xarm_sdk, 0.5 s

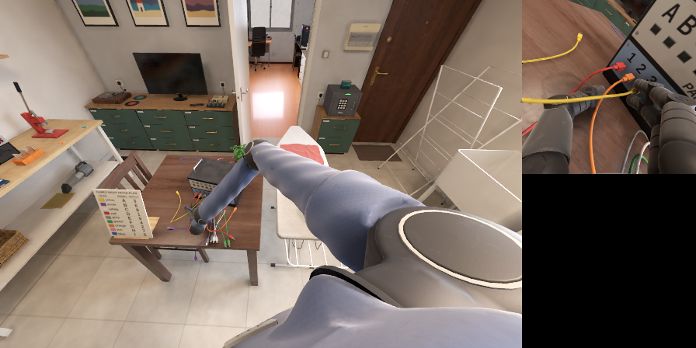R 940 -96 795, 89 -22 -40, -1 -89 46, 43, tips 0 -18 176, 15 51 179, -15 43 178. Base. Camera 127 -49 1731, 61 -39 -69, -54 -84 0
arm.set_servo_cartesian([939.9, -96.2, 795.3, 131.1, -52.1, 41.7])
arm.set_gripper_position(238)
arm.move_thumb(0.0, -18.1, 176.4)
arm.move_index(15.2, 51.4, 178.7)
arm.move_middle(-15.2, 42.8, 178.4)
base.move(0.0, 0.0, 0.0)

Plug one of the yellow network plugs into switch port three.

arm.set_servo_cartesian([902.0, -93.7, 805.8, 131.6, -51.9, 41.9])
arm.set_gripper_position(203)
arm.move_thumb(0.0, -17.6, 176.9)
arm.move_index(15.2, 35.3, 177.4)
arm.move_middle(-15.2, 45.8, 178.0)
